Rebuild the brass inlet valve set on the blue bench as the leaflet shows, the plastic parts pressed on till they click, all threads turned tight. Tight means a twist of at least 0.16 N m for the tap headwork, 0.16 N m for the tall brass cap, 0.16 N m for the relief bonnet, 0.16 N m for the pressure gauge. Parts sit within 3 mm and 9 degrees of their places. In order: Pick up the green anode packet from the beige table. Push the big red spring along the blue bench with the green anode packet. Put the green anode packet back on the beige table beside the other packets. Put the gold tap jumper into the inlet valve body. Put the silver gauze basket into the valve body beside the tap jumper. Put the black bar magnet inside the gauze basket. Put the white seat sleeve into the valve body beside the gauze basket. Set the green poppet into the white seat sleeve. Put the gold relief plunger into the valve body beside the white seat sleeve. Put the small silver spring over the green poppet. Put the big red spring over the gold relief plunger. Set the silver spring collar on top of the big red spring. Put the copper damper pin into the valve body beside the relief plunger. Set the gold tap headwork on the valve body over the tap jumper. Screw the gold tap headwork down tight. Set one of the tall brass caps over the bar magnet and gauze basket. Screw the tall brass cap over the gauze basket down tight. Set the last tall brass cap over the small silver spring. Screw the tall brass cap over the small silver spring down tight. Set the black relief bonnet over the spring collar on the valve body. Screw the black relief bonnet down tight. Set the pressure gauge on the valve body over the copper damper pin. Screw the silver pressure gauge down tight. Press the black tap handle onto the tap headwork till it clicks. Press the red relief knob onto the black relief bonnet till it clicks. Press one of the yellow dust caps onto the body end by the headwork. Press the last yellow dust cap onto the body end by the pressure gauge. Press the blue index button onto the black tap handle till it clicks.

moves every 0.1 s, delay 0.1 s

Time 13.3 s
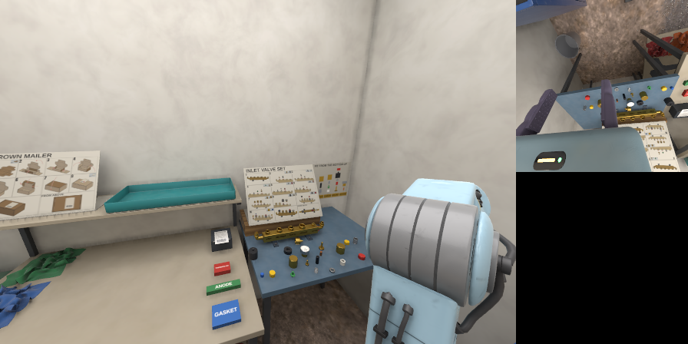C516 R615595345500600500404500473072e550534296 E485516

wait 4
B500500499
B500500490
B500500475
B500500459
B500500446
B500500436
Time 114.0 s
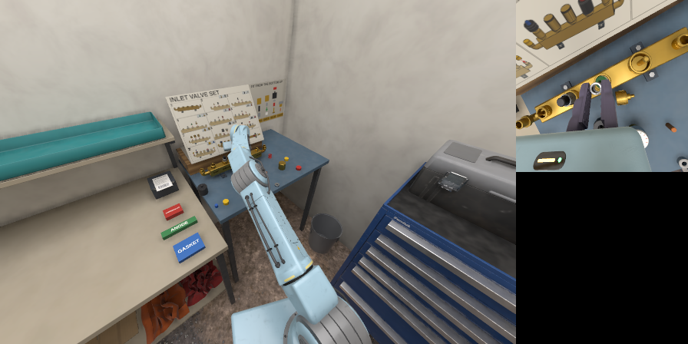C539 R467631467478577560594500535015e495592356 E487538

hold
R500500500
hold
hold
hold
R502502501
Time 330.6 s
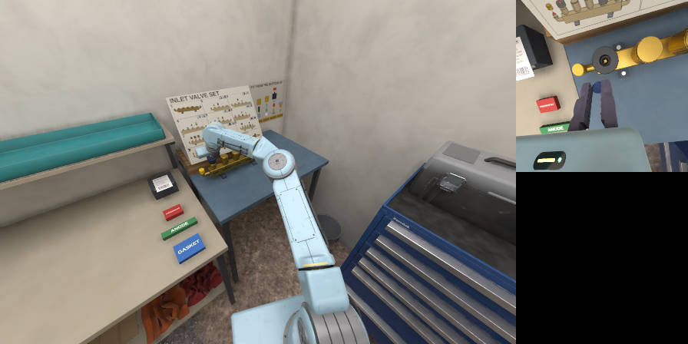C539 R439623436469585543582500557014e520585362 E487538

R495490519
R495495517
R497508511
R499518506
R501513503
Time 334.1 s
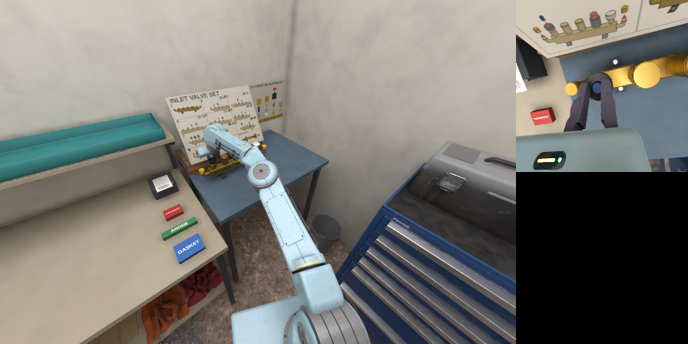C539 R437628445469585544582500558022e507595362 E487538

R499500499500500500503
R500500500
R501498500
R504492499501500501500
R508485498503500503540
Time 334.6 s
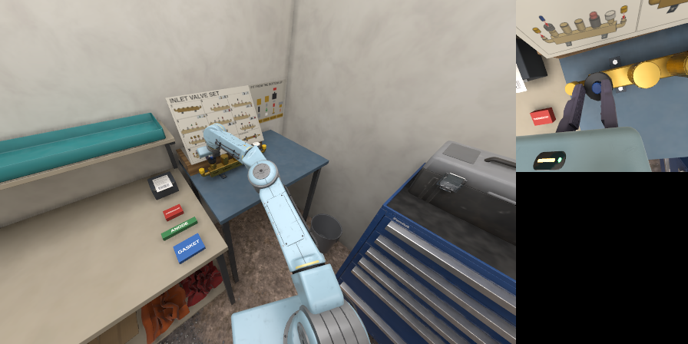C539 R438628445469585544582500558025e508595362 E487538

R514481496506501504540
R518482494508501505540
R521482492510501506500
R525478490511502507500
R528475489512502508500e548466486
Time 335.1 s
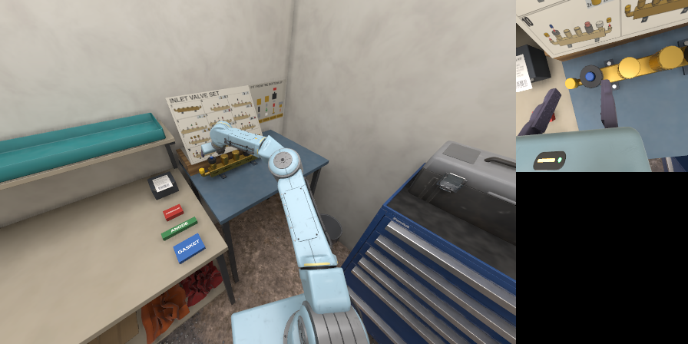C539 R445619443464576554583499556071e527582362 E487538

R530474488513501509500e546466482
R528476488513501509500e538468480
R522480490510501507500
R515487493507501504500
R508494498
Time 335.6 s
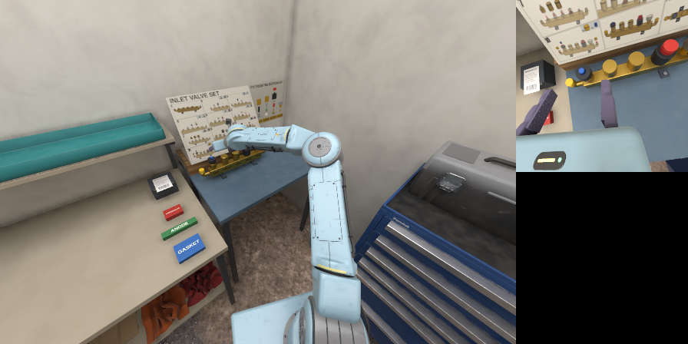C539 R460606437455556570584500554072e548565354 E487538

R502498499501500501500
hold
hold
hold
hold
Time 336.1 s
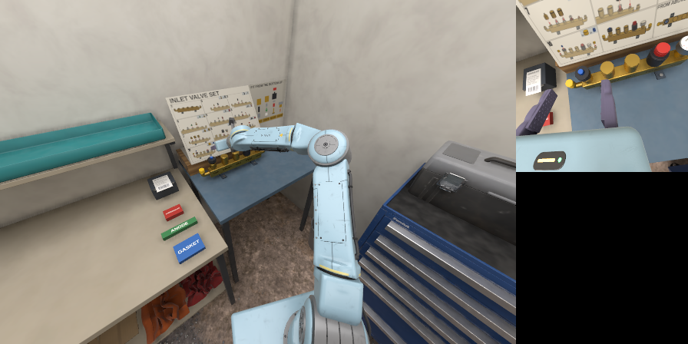C539 R462605436455552572585500553072e550563352 E487538

hold
hold
hold
hold
hold
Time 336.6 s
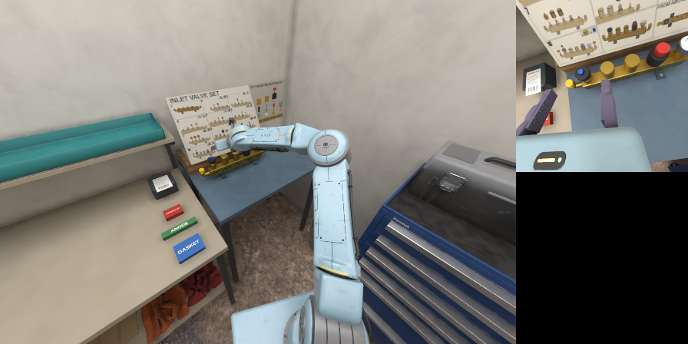C539 R462605436455553572585500553072e550563352 E487538

hold
hold
hold
hold
hold
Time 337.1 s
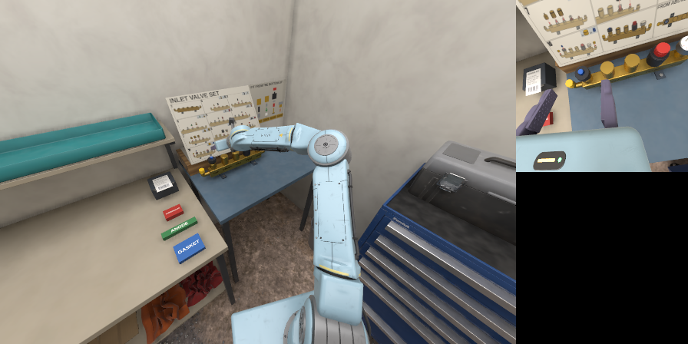C539 R462605436455553572585500553072e550563352 E487538

done
